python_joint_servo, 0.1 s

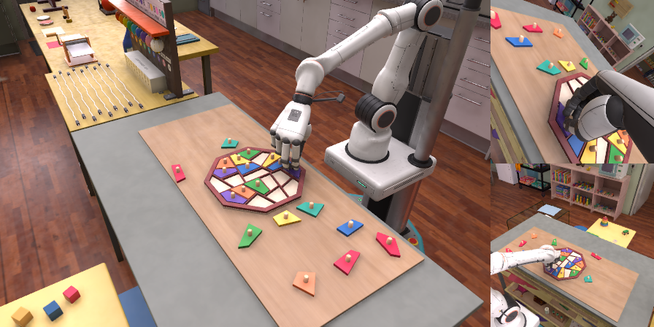R joints 11 -22 138 25 46 -77, 455 32 56, 1 0 -100, 87 50 1, 3, tips 21 55 176, 34 78 177, 8 80 178, -14 58 86, -31 57 78. Torso joints 376. Base. Camera 1097 796 797, -41 -69 -60, -85 52 -1
arm.servo_j([0.183, -0.379, 2.402, 0.445, 0.811, -1.339])
arm.gripper.move(0.003)
arm.move_thumb(0.021, 0.055, 0.176)
arm.move_index(0.034, 0.078, 0.177)
arm.move_middle(0.008, 0.080, 0.178)
arm.move_ring(-0.014, 0.058, 0.086)
arm.move_little(-0.031, 0.057, 0.078)
torso.move(0.376)
base.move(0.000, 0.000, 0.000)

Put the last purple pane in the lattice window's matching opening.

arm.servo_j([0.184, -0.370, 2.412, 0.464, 0.795, -1.354])
arm.gripper.move(0.000)
arm.move_thumb(0.020, 0.058, 0.175)
arm.move_index(0.033, 0.077, 0.177)
arm.move_middle(0.008, 0.078, 0.177)
arm.move_little(-0.030, 0.057, 0.078)
